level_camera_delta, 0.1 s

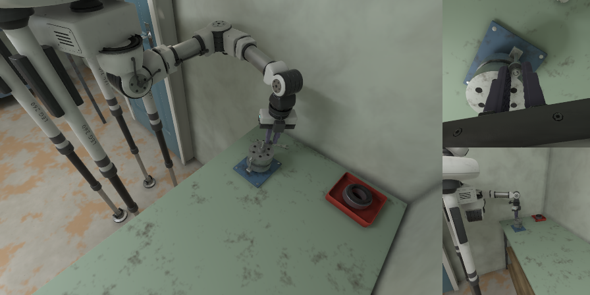R 183 515 510, 0 100 2, 100 0 -2, 16. Base. Camera 624, 1 74 68, 100 -1 0

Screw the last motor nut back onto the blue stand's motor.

R501500501500514500492 B500500500
